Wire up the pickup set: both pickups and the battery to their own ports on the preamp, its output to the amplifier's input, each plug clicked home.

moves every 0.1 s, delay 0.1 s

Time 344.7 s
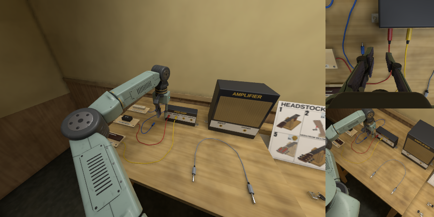C531 R496593385503600507594499465028e444554309

R470523500500501501500
R485525500
R495519501
R500510500
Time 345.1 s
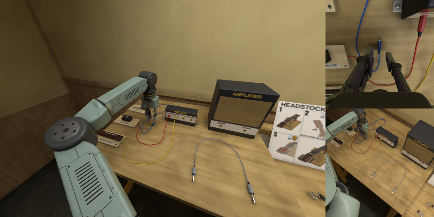C531 R483601385503600507593500464028e437559304

hold
hold
R500500500
R500502500500501500500
R500509500
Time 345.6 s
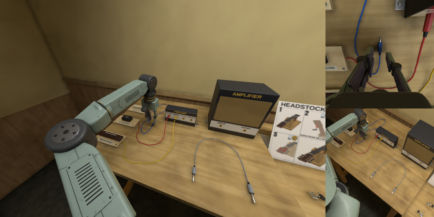C531 R483603385502600507593500464028e436560305

R501516500500502500492
R501519500
R500517500
R499509500
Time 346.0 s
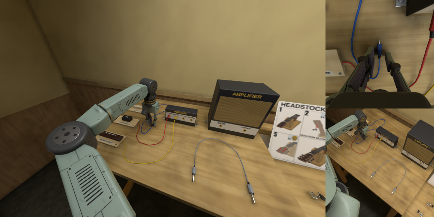C531 R483609385502600506592500461022e436563305

R500503500
R500500500
R500500500500500500480
hold
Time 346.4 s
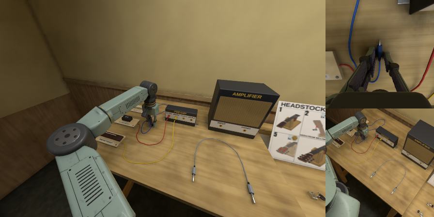C531 R483612385502600506592500461020e435564305

hold
hold
hold
hold
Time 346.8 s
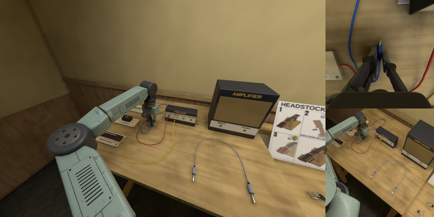C531 R483612385502600506592500461010e435564305

hold
hold
R500490500
R501479500
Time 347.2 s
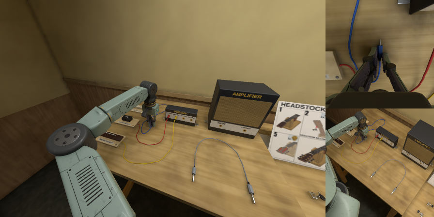C531 R483611385502600506592500461010e435564305

R506467498
R514461496500499500500
R530472491
R544486486500498500500
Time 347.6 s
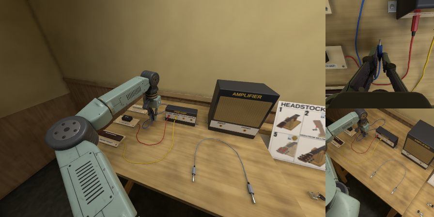C531 R487597384503600507593500462010e438558305

R551496484500498500500
R553499484499498500500
R552500484499498499500
R551501485500497499500
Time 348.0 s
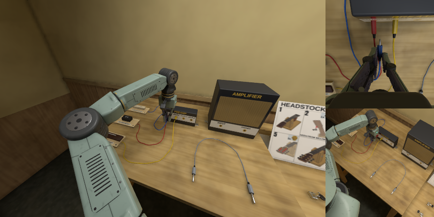C531 R509595377502600506594501465010e445554310

R545507492
R536513501500499500500
R523514510
R511510513
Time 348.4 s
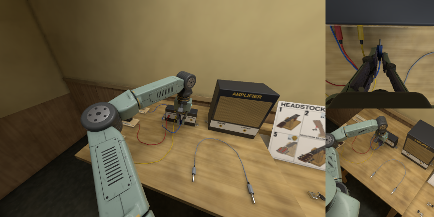C531 R527599375502600507595501468010e454553316

R503505509
hold
hold
hold
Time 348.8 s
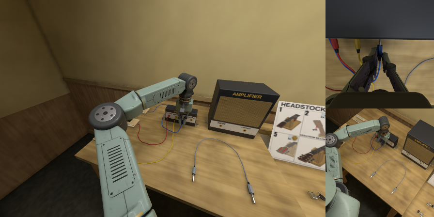C531 R529601378502600507595500468010e457555319

hold
R500499501
R501499503
R502499504
R502500505
R501500505
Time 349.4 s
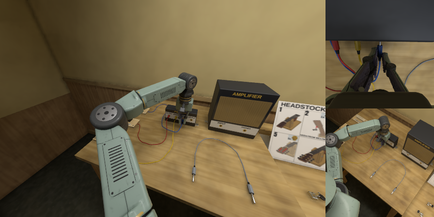C531 R529600379502600507595500468010e458555319

R501500505
R502500506
R502500507
R502500507
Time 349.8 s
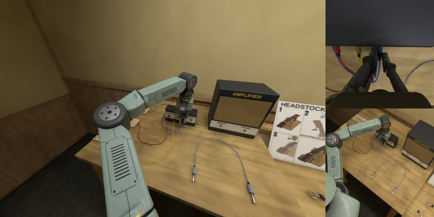C531 R530601381502600506595500468010e460555321

R503500507
R503500508
R503500509
R502500507
